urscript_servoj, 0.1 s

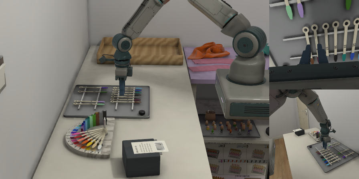R joints 28 51 34 100 -41 42 -151, 585 -36 57, 0 0 -100, -3 -100 0, 16. Torso joints 534. Base. Camera 433 1792 806, 5 -93 -37, -100 -5 0
servoj([0.4940, 0.8844, 0.5947, 1.7502, -0.7078, 0.7288, -2.6299])
rq_move(218)
set_torso([0.534])
set_base([0.000, 0.000, 0.0000])

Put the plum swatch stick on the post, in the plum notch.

servoj([0.5144, 0.8899, 0.6036, 1.7532, -0.7221, 0.7288, -2.6843])
